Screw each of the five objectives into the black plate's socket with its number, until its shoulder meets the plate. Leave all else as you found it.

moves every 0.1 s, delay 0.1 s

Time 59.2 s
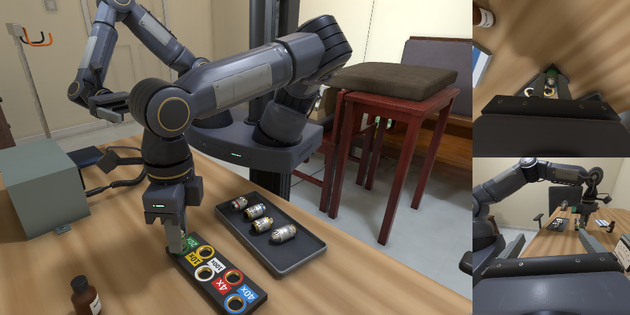C527 R441556421583507444445493417110e409492503 L475587342500600500521500598022e538516388

L500499501500561500500
L500499501500561500500
L500499501500561500500
L500499501500561500500
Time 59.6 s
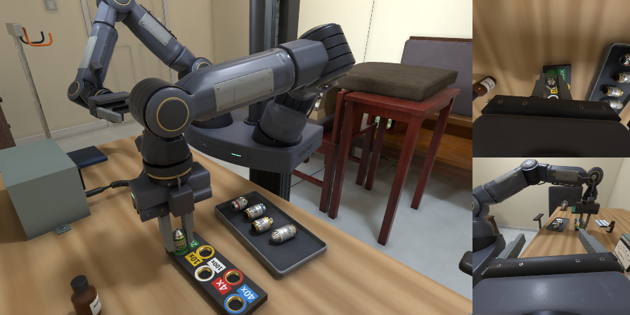C527 R441556421583507444445493417110e409492503 L475587342500600500590500544022e539519387

L500499501500561500500
L500499501500562500500e503511496
L500499501500560500500
L500499501500561500500
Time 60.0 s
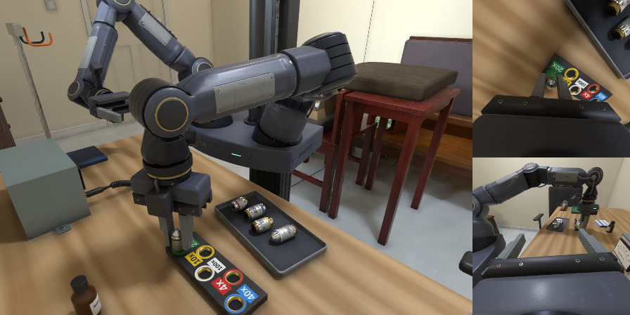C527 R441556421583507444445493417110e409492503 L475587342500600500590500457022e540522385

L500499501500561501500
L500499501500561501500
L500499501500560500500
L500499501500562500500
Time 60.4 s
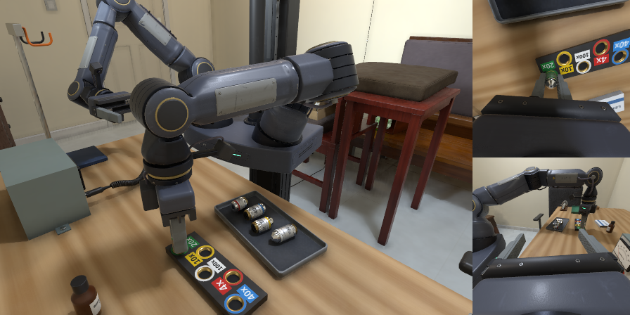C527 R441556421583507444445493417110e408492503 L475587342500600500524500403022e541525384

L500499501500562500500
L500499501500562500500
L500499501500561500500
L500499501500561500500
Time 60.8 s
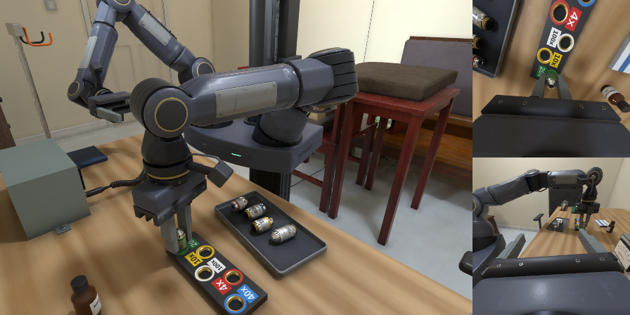C527 R441556421583507444445493417110e408492503 L475587342500600500438500421022e542528383

L500499501500560500500
L500499501500562500500
L500499501500562500500
L500499501500562500500
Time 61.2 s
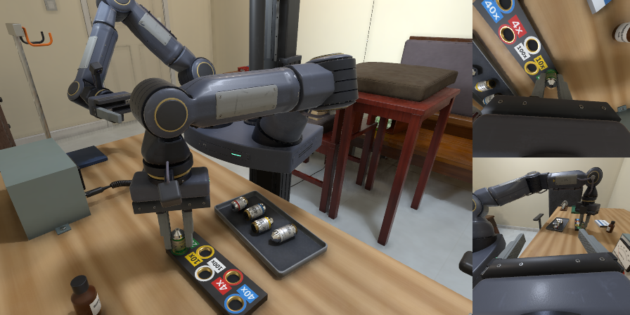C527 R441556421583507444445493417110e408492503 L475587342500600500400500498022e542530383

L500499501500558500510e500509498
L500499501500535500507
L500499501500514500500
L500499501500502500500
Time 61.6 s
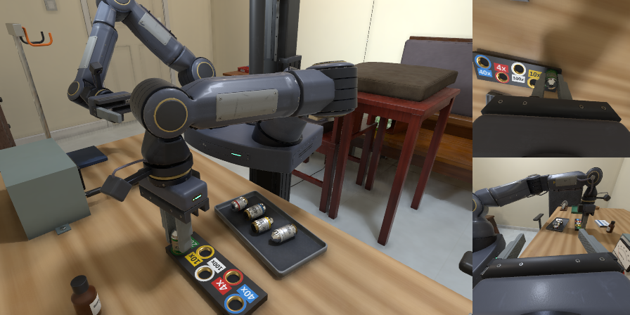C527 R441556421583507444445493417110e408492503 L475587342500600500426500567026e543532382

L501500501
hold
hold
hold
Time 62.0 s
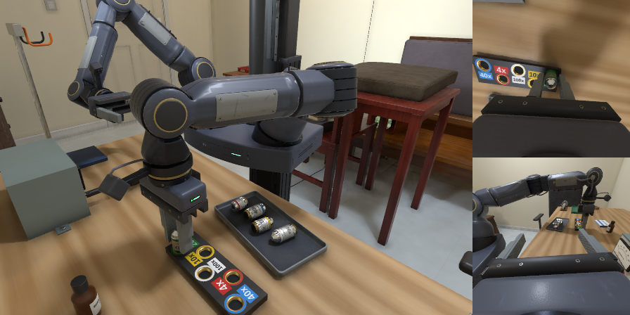C527 R441556421583507444445493417110e408492503 L475587342500600500427500569029e543532382

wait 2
L500499501500475500500
L500499501500450500500
L500498501500440500500
L501499501500439500500
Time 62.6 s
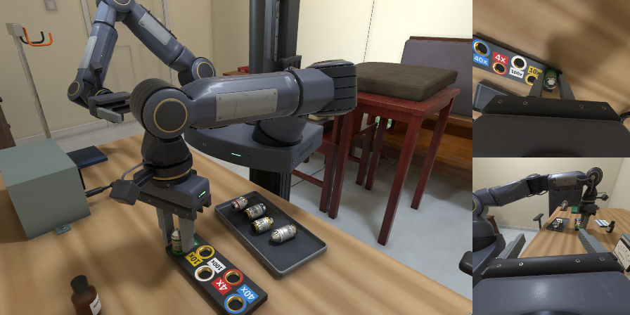C527 R441556421583507444445493417110e408492503 L475587342500600500408500540029e542531382

L501499500500438500500
L500499501500438500500
L500499501500440500500
L500499501500439500500
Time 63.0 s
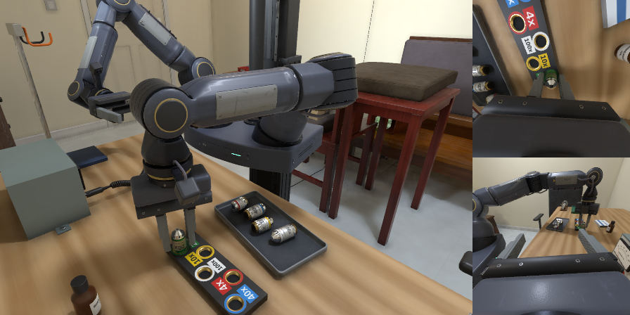C527 R441556421583507444445493417110e408492503 L475587342500600500412500453029e542529383

L501499500499439500500
L500498501499438501500e500497501
L501499501500439501500
L501499501500438500500
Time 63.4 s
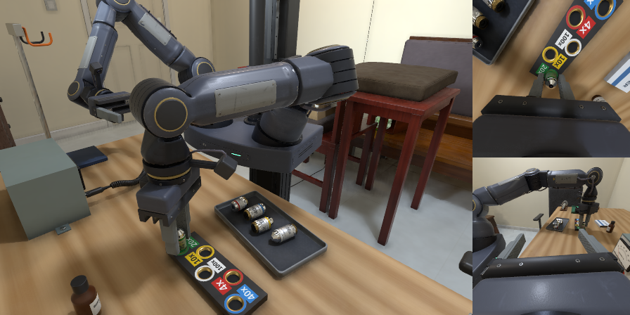C527 R441556421583507444445493417110e408492503 L475587342500600500481500402029e542526384

L500499501500439500500
L500499501500439500500
L501499501500439500500
L500499501500439500500
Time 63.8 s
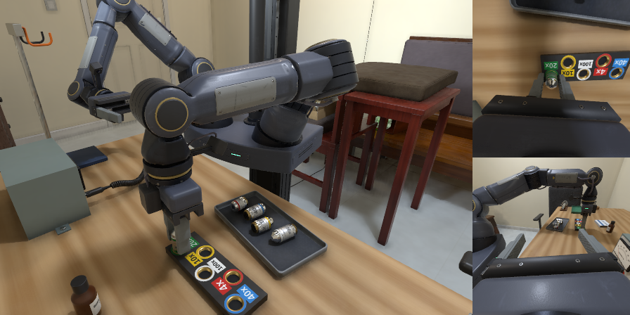C527 R441556421583507444445493417110e409492503 L475587342500600500565500424029e541524385

L500499501500439500500
L501499500500438500500
L501499500500438500500
L500499501500439500500
